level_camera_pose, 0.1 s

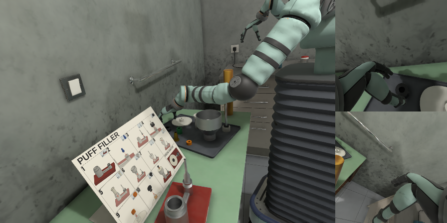R 478 91 1165, 0 100 0, -74 0 68, 81, tips 13 -10 103, 18 89 104, 3 90 105. L -53 407 897, -3 88 47, 100 0 8, 59, tips 13 -3 105, 18 -76 105, 3 -75 105. Base. Camera 489, -5 38 92, 99 13 0
R620523541500600500426500568081t500500500i500500500m500500500 L487602474497588547600500508059t500500500i500500500m500500500 B500500500

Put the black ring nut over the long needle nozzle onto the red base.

L484606478496588547600500508059
